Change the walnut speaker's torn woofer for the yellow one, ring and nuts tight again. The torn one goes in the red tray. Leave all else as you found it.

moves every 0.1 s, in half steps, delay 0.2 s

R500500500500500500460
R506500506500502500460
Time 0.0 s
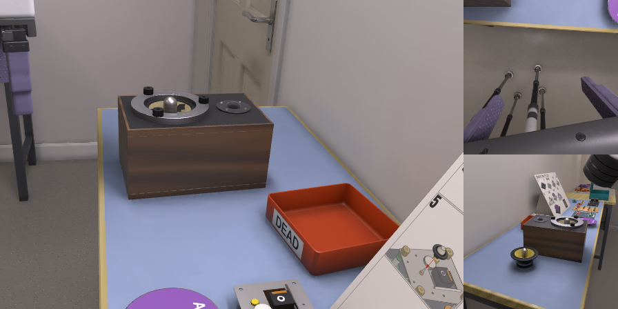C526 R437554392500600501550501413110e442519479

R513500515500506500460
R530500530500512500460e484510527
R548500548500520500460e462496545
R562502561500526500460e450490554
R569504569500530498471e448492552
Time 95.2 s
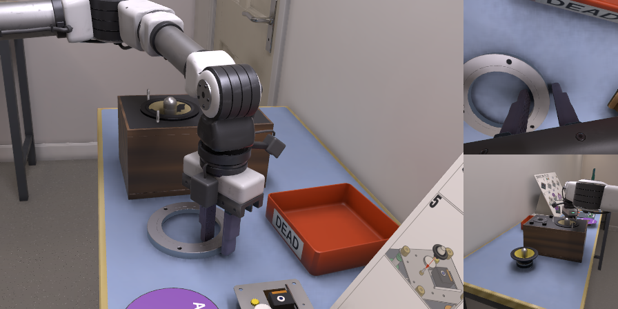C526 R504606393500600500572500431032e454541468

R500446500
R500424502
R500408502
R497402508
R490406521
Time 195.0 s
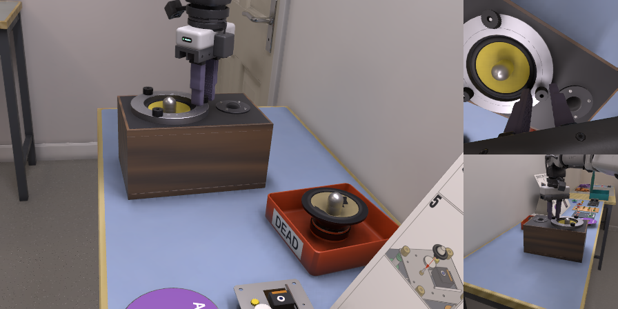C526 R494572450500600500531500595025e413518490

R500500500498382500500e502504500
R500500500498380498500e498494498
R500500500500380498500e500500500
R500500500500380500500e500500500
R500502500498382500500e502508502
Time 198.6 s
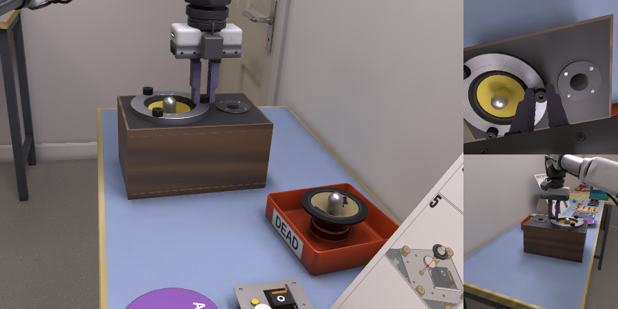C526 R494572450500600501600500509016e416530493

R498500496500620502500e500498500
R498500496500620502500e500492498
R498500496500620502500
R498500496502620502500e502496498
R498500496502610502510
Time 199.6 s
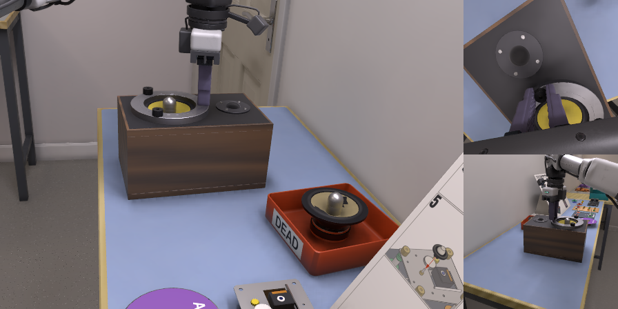C526 R494572450500600500499500400027e417531493

R500500500500490500500
R500500500500450500500e494480498
R500500500500406500500
R500500502500384498500
R500500502498380498500
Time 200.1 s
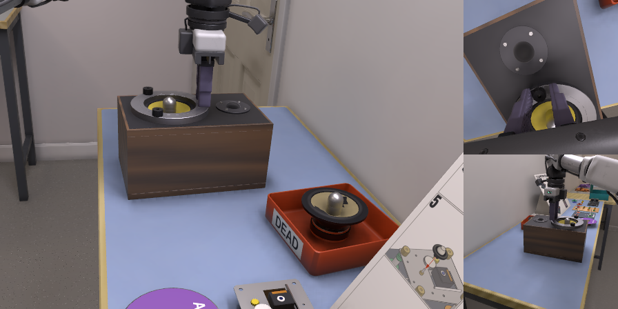C526 R494572450500600501535501406025e416527493

R500498500498382498500
R500498500498382500500e491458489
R500500500498380500500e495472492
R500500500500380500500e498494498
R500500500500382500500
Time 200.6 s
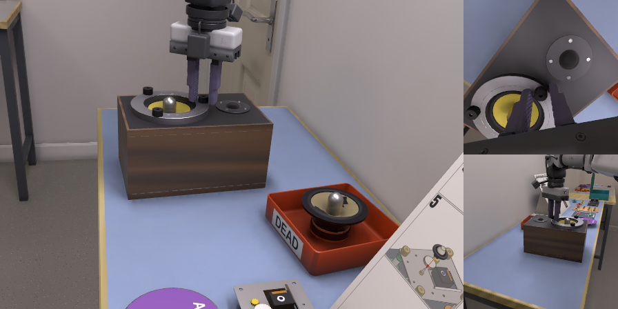C526 R494572450500600500600500491025e414518491

R500500500500382498500e500500500
R500500500498380498500e500504502
R500500500498380498500e502510504
R500500500500380500500
R500500500500382500500e502504500
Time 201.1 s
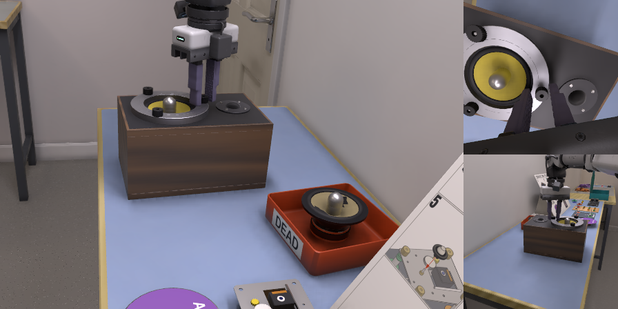C526 R494572450500600500551500586025e414519491

R500498500500382498500
R500500500498380498500e498502502
R500498500498380498500e500504502
R500500500498382500500e502508502
R500500500500382500500e500500500
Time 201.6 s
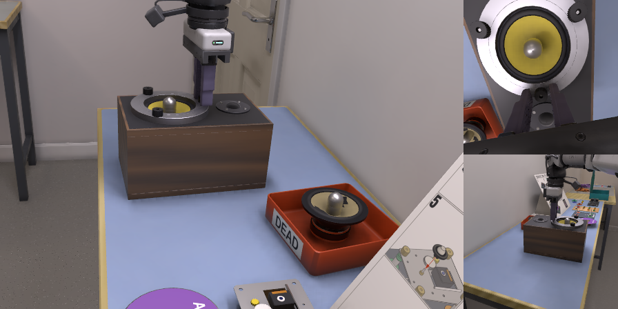C526 R494572450500600500445500583025e413518491

R500500500500380500500e500494498
R500500500500380500500e500500500
R500500500500388498500
R500500500500430498500
hold
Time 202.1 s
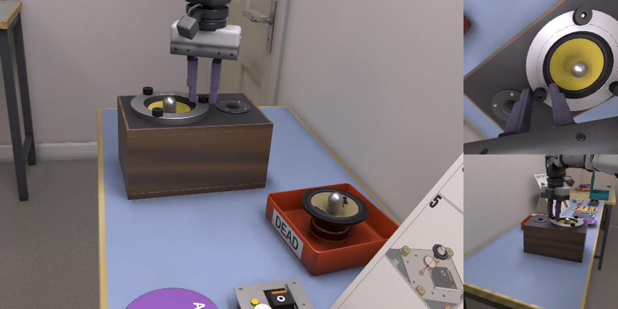C526 R494572450500600501401500489025e413517490

hold
hold
R500500500500500500484
hold
hold
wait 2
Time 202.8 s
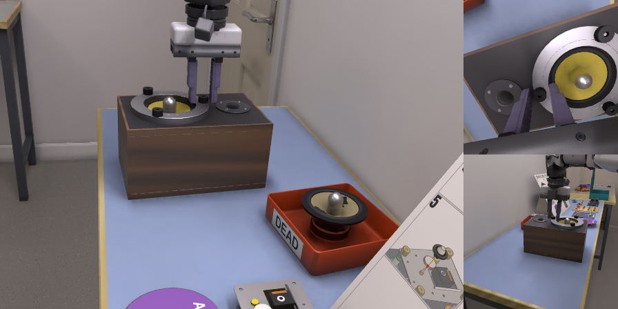C526 R494572450501600501402501478019e413516490

hold
R498500500500528502500
R498500500500574502500e507532511
R500500498500608502500
R500500498502618502500
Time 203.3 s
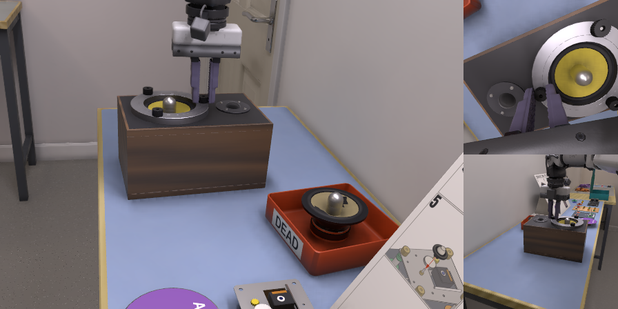C526 R494572450501600500400501504017e413519491

R500500498502618502500
R500500498500618502500
R500500498500620502500e510536507
R500500498500620500500e510526503
R500500498500620500500e500502500
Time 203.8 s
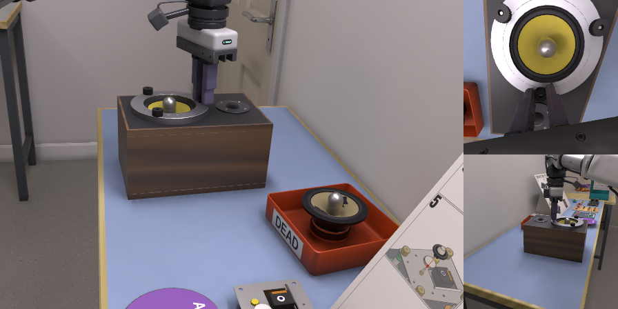C526 R494572450500600500459500591017e416528493

R500500498502620500500
R500500498502618500500e504500498
R500500498502618502500e502494498
R500500498502620502500
R500500496500620500500e500500500
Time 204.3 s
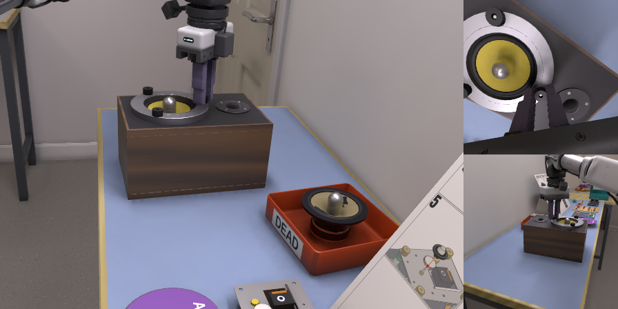C526 R494572450500600500564500577017e416529493

R500500496500620500500e496492500
R500500496500620500500
R500500496500620502500e500498500
R500500496502620502500e502494498
R498500496502618502500e502502500
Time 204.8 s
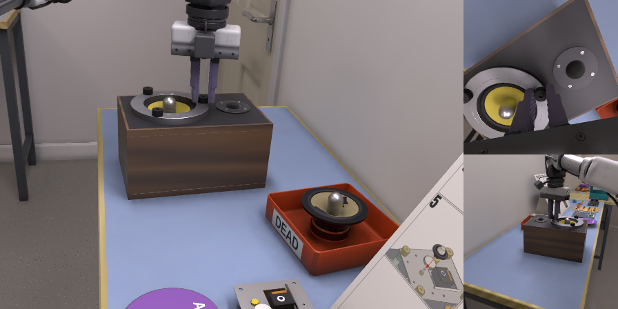C526 R494572450500600500597500475017e416530493

R498500496500618502500e498490498
R498500496500620502500
R498500496502620502500
R498500496502592502510
R498500496500546502509
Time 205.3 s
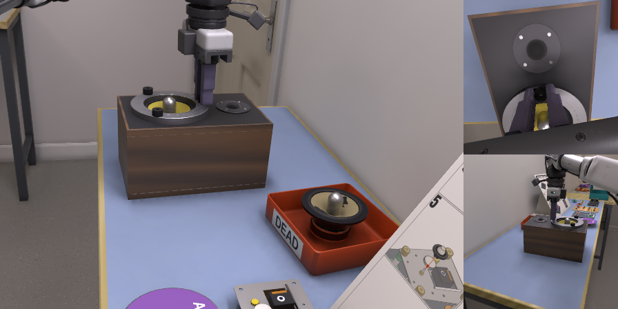C526 R494572450501600500520500402017e417531493

hold
hold
R500500502500474500500
R500500502500430500500
R500500500500400498500
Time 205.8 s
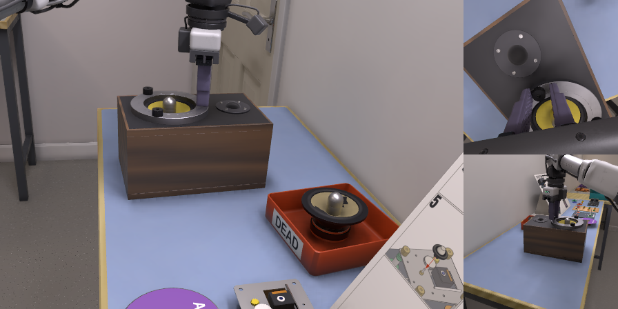C526 R494572450500600500507500400026e417532493

R500500500500392498500
R500500500498392500500
R500500500498390500500
R500500502500390500500e491462491
R500498500500390498500
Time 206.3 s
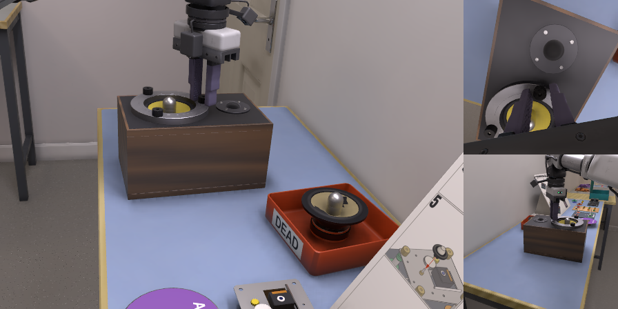C526 R494572450500600500587500451026e415525492

R500498500498390498500
R500500500498392498500e496490498
R500502502498392500500e500498500
R500502500498390500500e500500500
R500500500500390500500e500500500
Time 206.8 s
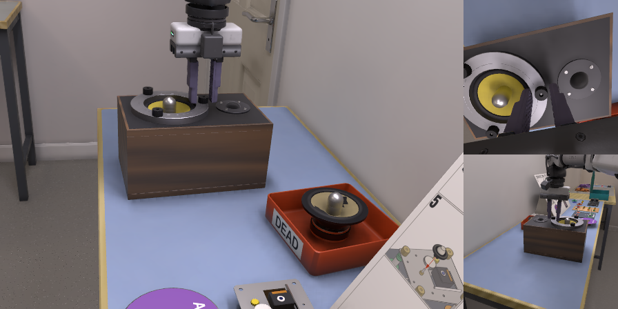C526 R494572450500600500587500549026e413519491

R500498500500392498500e500496498
R500498500500392498500e502506502
R500500500498390500500
R500502500498390500500e502504500
R500500500500390500500e502504500
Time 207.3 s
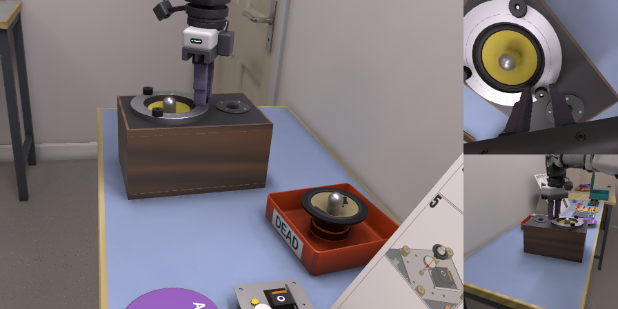C526 R494572450500600500503500600026e413518490

R500500500500390498500
R500500500500390498500e500498500
R500500500498392500500
R500500500498392500500e502506502
R500500500500414500500e504512502
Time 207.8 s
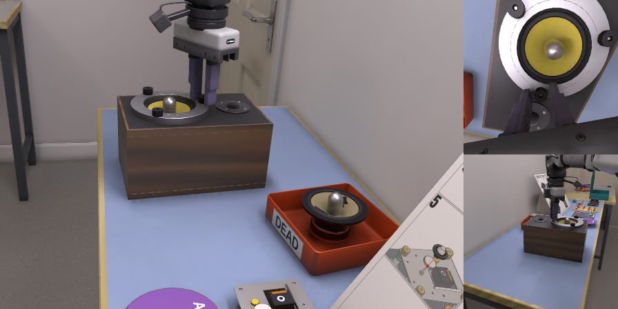C526 R494572450500600500416500554026e413518490

R500500498500458500500
hold
hold
hold
R500500500500500500474
hold
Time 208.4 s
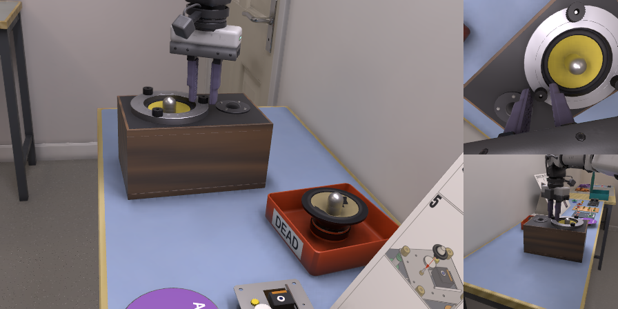C526 R494572450500600500402500518026e414519491

hold
hold
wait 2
R500500500500526500500
R500500500500570500500
R500500500500598500500
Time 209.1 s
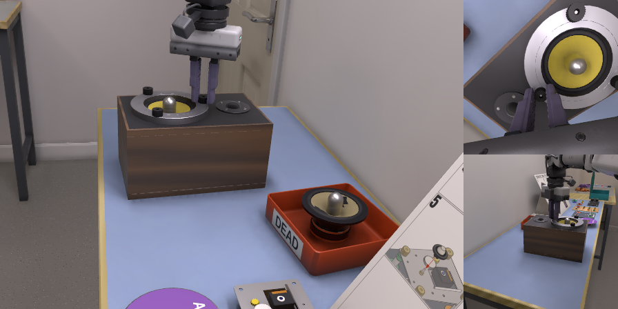C526 R494572450500600500402500520016e414520491

R500500500502608500500
R500500500502610502500e512534507
R502500500502610502500
R502500498502610500500
R502500498500610500500e504506500
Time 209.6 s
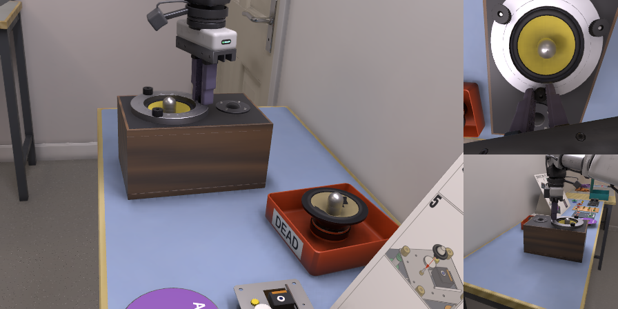C526 R494572450500600500458500591016e416528493

R502500498500594500500e500492498
R502500498502564500500
R502500498500542500500
R502500496500536500500
R502500496500536500500
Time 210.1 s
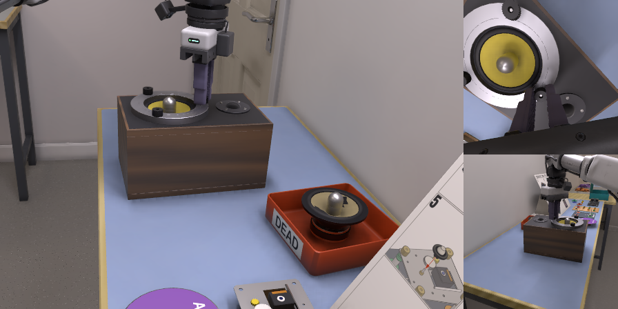C526 R494572450500600500537500593016e416529493

R502500496500536500500
R502500496500554500500e498490498
R502500496500582500500e498488498
R500500496502586500500
R500500496502566500500
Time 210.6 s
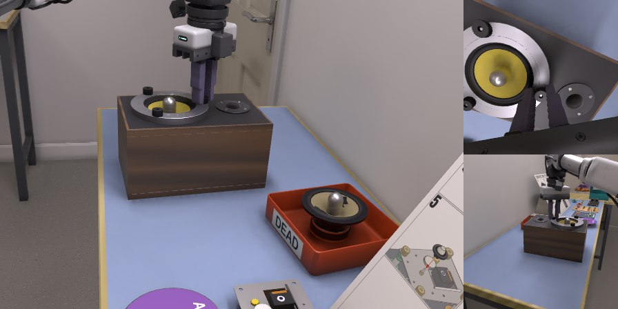C526 R494572450500600500573500568016e416529493

R500500494500546500500
R500500494500540500500e498488498
R500500496500540500500e494476496
R500500496500540500500
R500500496500538500500
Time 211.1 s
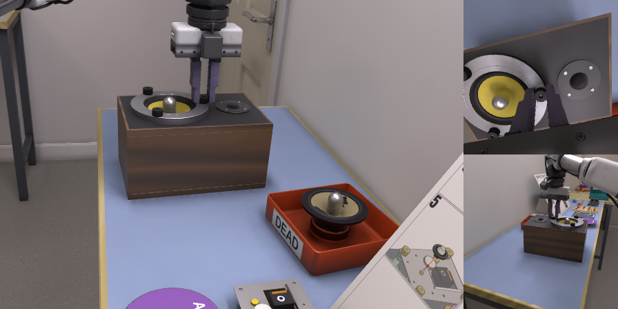C526 R494572451500600501598500521016e416528493

R500500494500538500500
R500500494500538500500
R498500494500540500500
R498500494498540500500
R498500494498540502500e502502500
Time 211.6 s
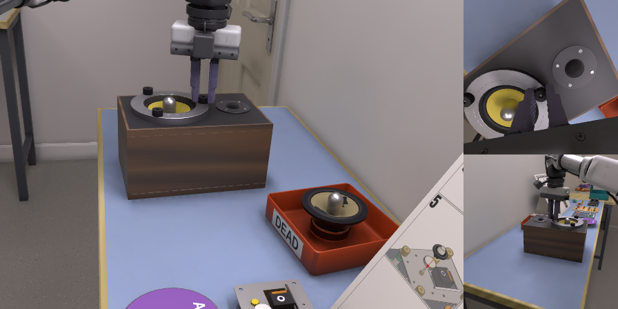C526 R494572451500600501599500484016e416530493

R500500500500494500500e500500500
hold
hold
hold
hold
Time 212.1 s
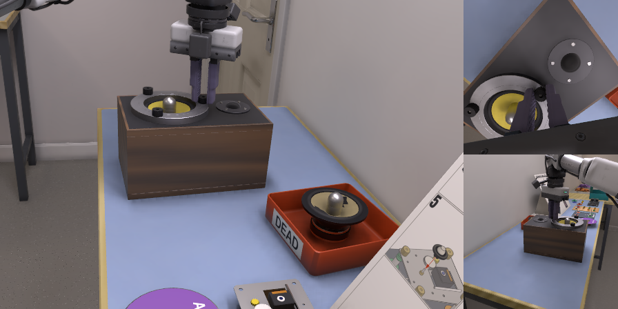C526 R494572450500600501597500475016e417531493

R500500500500510500500
R500500500500524500500e496486498
R500500500500530500500e492472495
R500500500502530500500
R500500500502530500500
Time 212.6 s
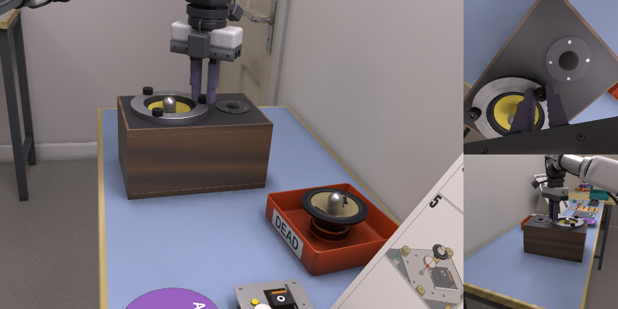C526 R494572450500600501593500463016e416528493

R500500500500528500500
R500500500500518500500
hold
hold
R498500500500502500513
